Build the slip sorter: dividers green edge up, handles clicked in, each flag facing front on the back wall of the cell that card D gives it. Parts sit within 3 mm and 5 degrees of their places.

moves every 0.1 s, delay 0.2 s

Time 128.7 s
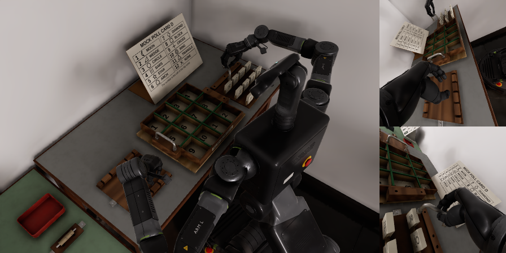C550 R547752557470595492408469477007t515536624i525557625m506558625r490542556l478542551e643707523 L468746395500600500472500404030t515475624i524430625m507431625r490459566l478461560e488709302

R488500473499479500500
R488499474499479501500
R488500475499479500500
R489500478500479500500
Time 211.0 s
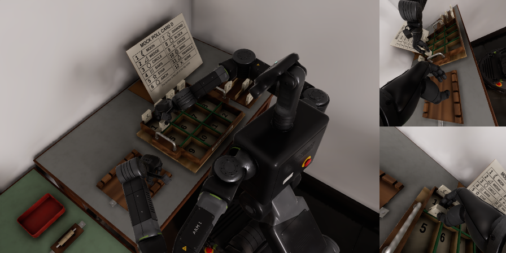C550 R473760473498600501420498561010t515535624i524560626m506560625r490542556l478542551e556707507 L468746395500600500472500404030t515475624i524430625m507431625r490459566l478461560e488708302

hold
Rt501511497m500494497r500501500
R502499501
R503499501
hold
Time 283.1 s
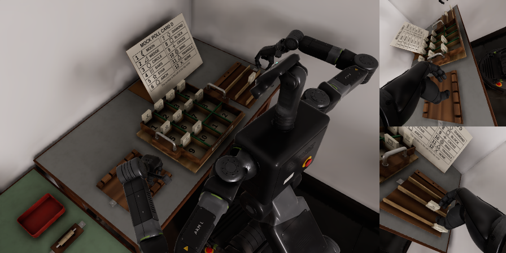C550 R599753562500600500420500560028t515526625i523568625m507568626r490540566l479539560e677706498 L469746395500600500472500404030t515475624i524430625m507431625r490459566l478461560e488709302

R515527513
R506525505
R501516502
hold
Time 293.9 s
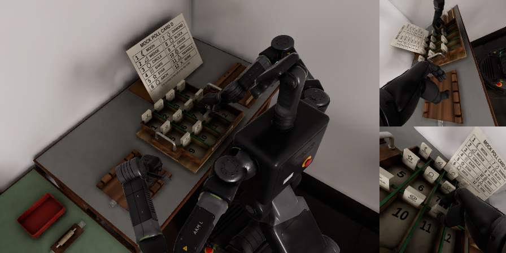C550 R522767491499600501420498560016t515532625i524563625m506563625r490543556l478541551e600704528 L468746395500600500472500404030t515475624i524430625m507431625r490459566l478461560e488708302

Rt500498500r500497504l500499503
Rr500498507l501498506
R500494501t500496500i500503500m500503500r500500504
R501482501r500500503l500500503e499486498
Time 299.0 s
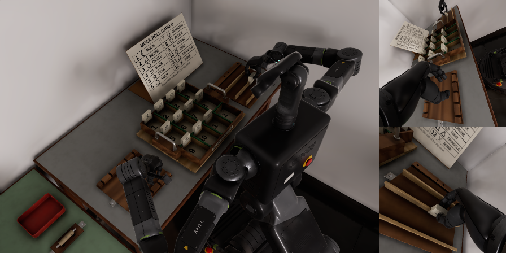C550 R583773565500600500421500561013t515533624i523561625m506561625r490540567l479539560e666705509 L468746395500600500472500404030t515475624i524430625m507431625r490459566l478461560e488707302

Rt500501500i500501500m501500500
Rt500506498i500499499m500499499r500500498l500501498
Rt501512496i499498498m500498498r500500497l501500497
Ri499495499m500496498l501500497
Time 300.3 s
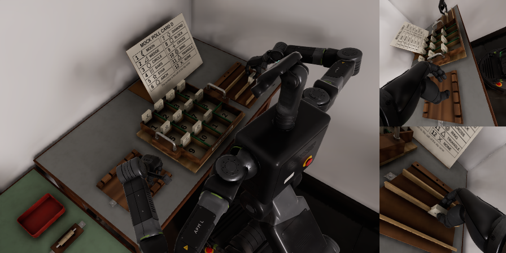C550 R583773565500600500421500561011t515534624i523560625m507560625r490540558l479540553e666705509 L468746395500600500472500404030t515475624i524430625m507431625r490459566l478461560e488707302

R497452497
R493444492
R487443486r500502499l500501499
R479450477
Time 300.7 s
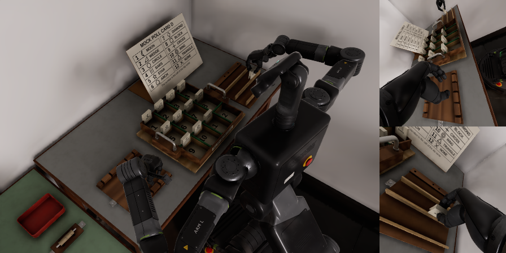C550 R582755564500600500421500561011t516534624i523560625m507560625r490541556l478541551e667704508 L469746395500600500472500404030t515475624i524430625m507431625r490459566l478461560e488707302

R471461468
R465476461
R461488457500499501500
R459497456e481493515
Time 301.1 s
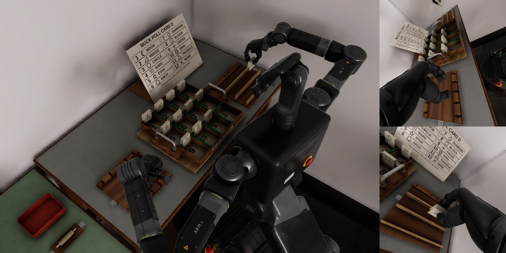C550 R574740554500600501421500561011t516534624i523560625m507560625r490543556l478542550e664702511 L468746395500600500472500404030t515475624i524430625m507431625r490459566l478461560e488707302

R458500454e476490518
R458500454
R459500454
R460502455
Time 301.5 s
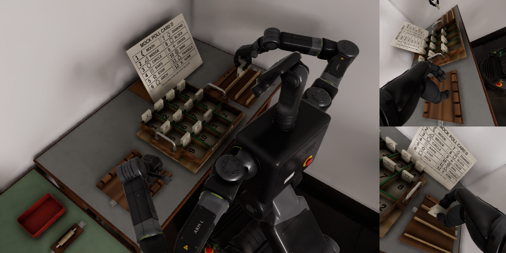C550 R558739536499600501420499560011t516534624i523560625m507560625r490543556l478542550e654699517 L468746395500600500472500404030t515475624i524430625m507431625r490459566l478461560e488707302

R460506454
R464515459500500501500e453497517
R470525467e458501513
R479533477
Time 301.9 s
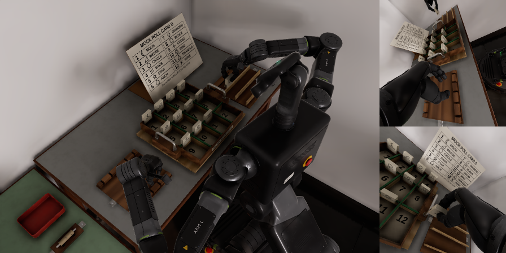C550 R542740517499600501420499560011t516534624i523560625m507560625r490543556l478542550e636696525 L468746395500600500472500404030t515475624i524430625m507431625r490459566l478461560e488707302

R487538485
R494535493
R498529498
R500518500
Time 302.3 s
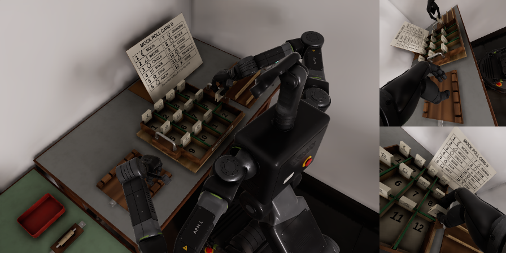C550 R534753508499600501420498560011t516534624i523560625m507560625r490543556l478542550e626701528 L468746395500600500472500404030t515475624i524430625m507431625r490459566l478461560e488707302

hold
hold
R500499501
hold
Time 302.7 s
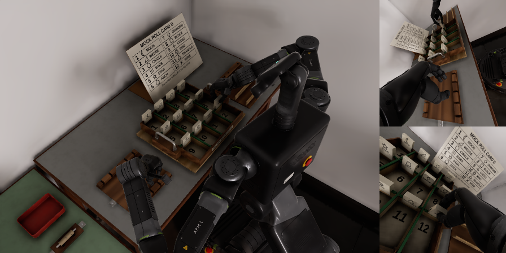C550 R534760508499600501420498560011t516534624i523560625m507560625r490543556l478542550e626704528 L468746395500600500472500404030t515475624i524430625m507431625r490459566l478461560e488707302

hold
hold
R501500501
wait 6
R501499501499499501500
R502499501
R502501501499498502500
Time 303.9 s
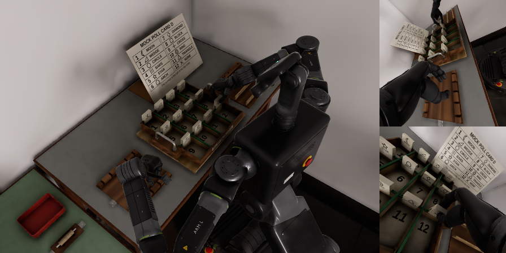C550 R534760508499600501420498560011t516534624i523560625m507560625r490543556l478542550e626704528 L468746395500600500472500404030t515475624i524430625m507431625r490459566l478461560e488707302

R501503501499499501500
R501505501
R500505501
R500505501
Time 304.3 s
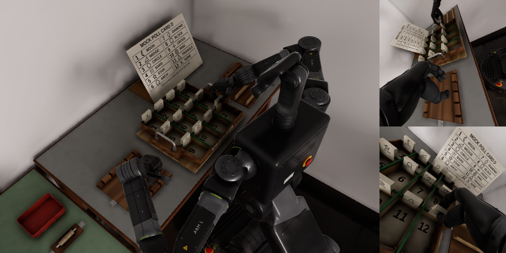C550 R535761508497600500419498559011t516534624i523560625m507560625r490543556l478542550e628705527 L468746395500600500472500404030t515475624i524430625m507431625r490459566l478461560e488707302

R500505501
R501505500
R501505500
R500505500
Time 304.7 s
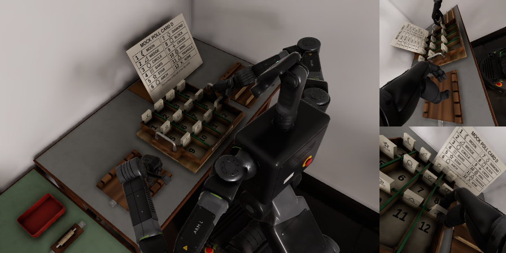C550 R535763508497600499419498559011t516534624i523560625m507560625r490543556l478542550e628706527 L468746395500600500472500404030t515475624i524430625m507431625r490459566l478461560e488707302

R500505501
R500505501e499499500
R500505501
R500504501
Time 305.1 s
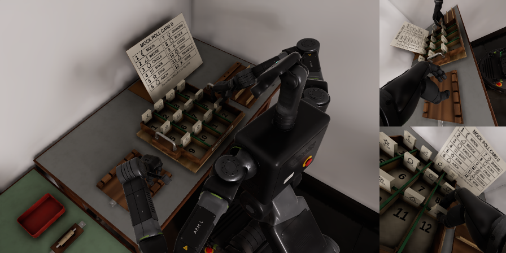C550 R535765508497600499419498559011t516534624i523560625m507560625r490543556l478542550e628707527 L468746395500600500472500404030t515475624i524430625m507431625r490459566l478461560e488707302

hold
hold
hold
Rt500504499i500498499m500498499
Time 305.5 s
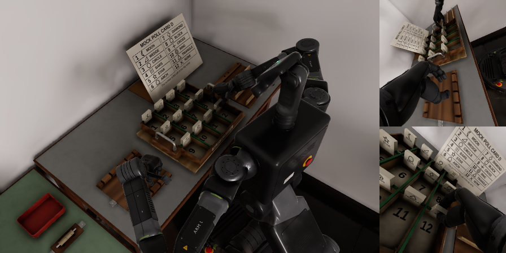C550 R535767508497600499419498559011t516534624i523560625m507560625r490543556l478542550e627707527 L468746395500600500472500404030t515475624i524430625m507431625r490459566l478461560e488707302

Rt500501500i500499500m500499500
Rt500499500i500501500m500501500
Rt500498500i500502500m500502500
Rt500498500i500503500m500503500
Rt500498500i500503500m500503500
Ri500503500r500499502l500499501
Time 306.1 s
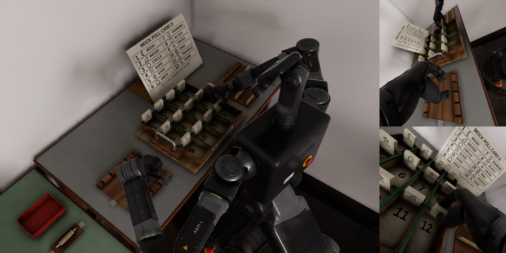C550 R535767508497600499419498559015t516532624i523561625m507561625r490543556l478542550e627707527 L468746395500600500472500404030t515475624i524430625m507431625r490459566l478461560e488707302

Rt500498500m500502500r500497503l501498505
R501494501t500495500i500504500m500504500r500498506l500499504
R501483501r500499504l501498504
R506470506t500495500i500505500m500505500l500499504
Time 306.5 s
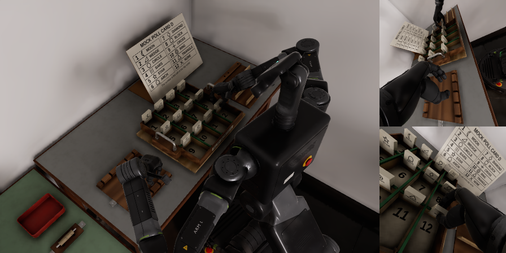C550 R535767508497600499419498559020t515530624i524565625m507565625r490541558l478540553e628707527 L468746395500600500472500404030t515475624i524430625m507431625r490459566l478461560e488707302

R516462515t500491500i500509500m500509500r500501504l501499504
R527462526t500491500i500509500m500509500
R535468534500500499500r500500502
R539476538500501498500r500500502l500500501
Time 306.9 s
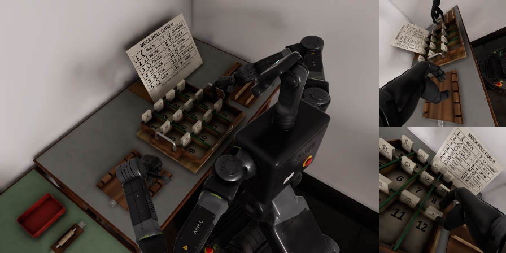C550 R540753513497600500419498559040t515520624i524575625m507574625r490541564l479539559e637701525 L468746395500600500472500404030t515475624i524430625m507431625r490459566l478461560e488707302

R540481540r500499501
R538485538500501499500
R535488535500501499500
R527494527
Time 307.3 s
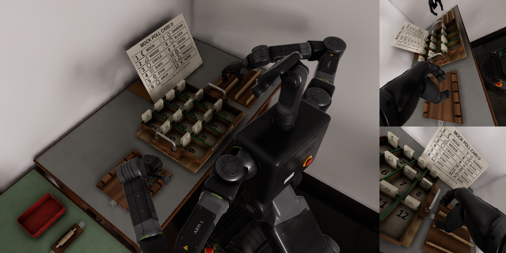C550 R556745528499600500420499560045t515517624i524577625m507577625r490540566l478539559e655701517 L468746395500600500472500404030t515475624i524430625m507431625r490459566l478461560e488707302

R518500518500500499500
R510504510
hold
hold
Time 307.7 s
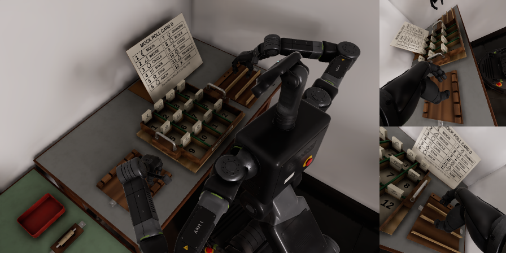C550 R564744536499600500420500560045t515517624i524577625m507577625r490540566l478539559e662702512 L468746395500600500472500404030t515475624i524430625m507431625r490459566l478461560e488707302

hold
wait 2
R499500501
R498500501
hold
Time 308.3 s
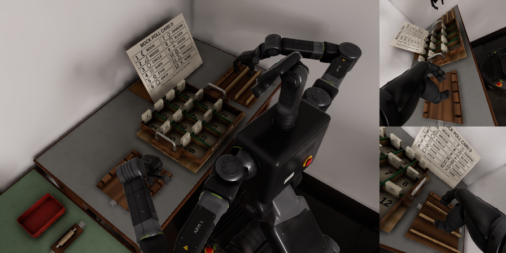C550 R564744537500600500420500560045t515517624i524577625m507577625r490540566l478539559e662702512 L468746395500600500472500404030t515475624i524430625m507431625r490459566l478461560e488707302

hold
hold
hold
hold
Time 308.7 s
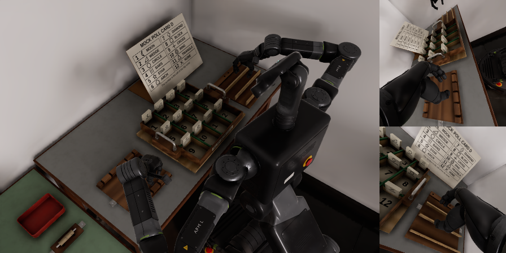C550 R564744537500600500420500560045t515517624i524577625m507577625r490540566l478539559e662702513 L468746395500600500472500404030t515475624i524430625m507431625r490459566l478461560e488707302

hold
hold
hold
hold
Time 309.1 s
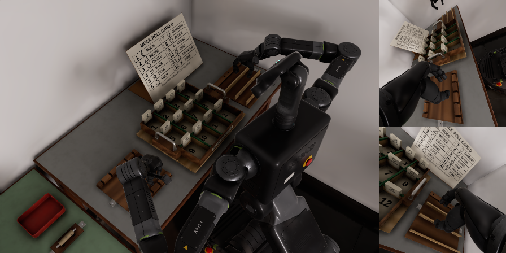C550 R564744537500600500420500560045t515517624i524577625m507577625r490540566l478539559e662702513 L468746395500600500472500404030t515475624i524430625m507431625r490459566l478461560e488707302

hold
hold
hold
hold
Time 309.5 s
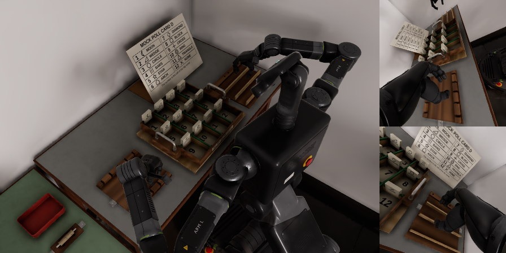C550 R564744537500600500420500560045t515517624i524577625m507577625r490540566l478539559e662702513 L468746395500600500472500404030t515475624i524430625m507431625r490459566l478461560e488707302

done
